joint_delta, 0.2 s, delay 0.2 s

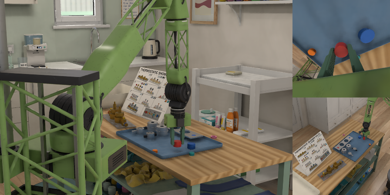R joints 17 46 131 1 3 -55, 634 -178 34, 0 0 -100, 59 -81 0, 34. Torso joints 726. Base. Camera -1147 -697 628, 92 34 -20, 35 -94 0

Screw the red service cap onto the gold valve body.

R423471442479590430490 B500500500
